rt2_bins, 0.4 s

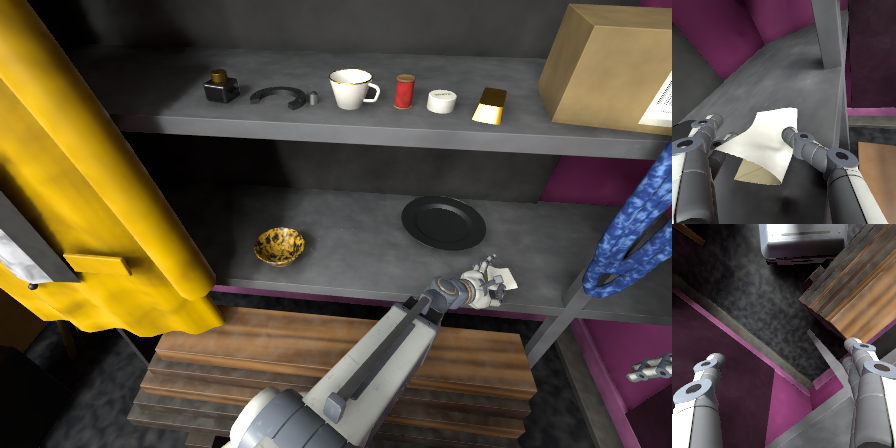R 571 -128 849, 0 0 -100, 0 100 0, 126, tips 0 -75 146, 12 74 147, -12 74 147. L 690 224 704, 90 -19 -38, -36 -82 -44, 55, tips 0 6 144, 12 -74 146, -12 -58 148. Camera 13 65 1415, 46 58 -67, 78 -63 0

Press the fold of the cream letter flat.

0 128 128 128 128 128 128 0 128 128 128 128 128 128 128 128 128 127 127 131 127 130 131 119 128 126 128 128 128 128 128 120 127
